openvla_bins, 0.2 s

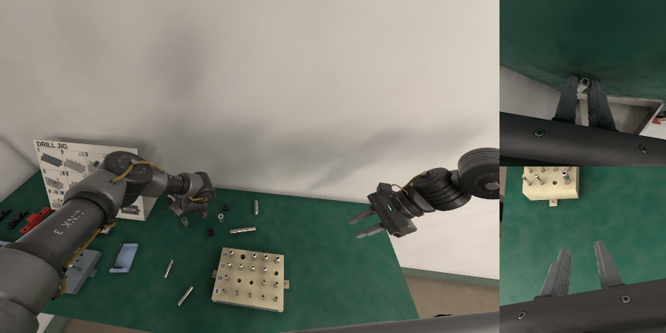R 305 174 544, -57 59 56, -8 -73 68, 30. L -316 153 831, -60 12 79, -61 58 -55, 14. Base. Camera 726, 0 -68 -73

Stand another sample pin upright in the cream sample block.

128 128 128 128 128 128 69 128 128 128 128 128 128 0 128 128 128
